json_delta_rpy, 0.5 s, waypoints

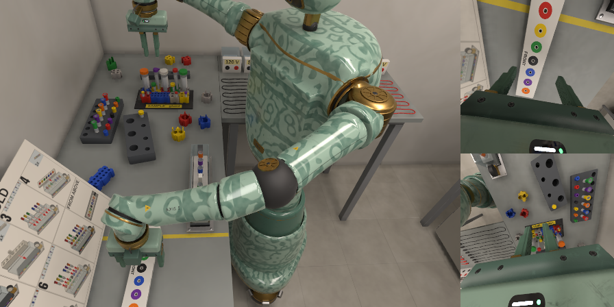R 365 -332 326, 0 0 -100, 90 -44 0, 22. L 609 186 79, 0 0 -100, -88 47 0, 80. Base. Camera 619 559 805, -38 -59 -72, -87 50 5

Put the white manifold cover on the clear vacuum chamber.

{"right": {"position": {"x": 0.0, "y": 0.0, "z": -0.1}, "rotation": {"roll": -0.1, "pitch": 0.0, "yaw": 0.0}}, "left": {"position": {"x": 8.0, "y": -13.9, "z": -58.7}, "rotation": {"roll": 0.0, "pitch": 0.0, "yaw": -1.0}}, "base": {"forward": 0.1, "left": -0.1, "turn_left": 0.0}}
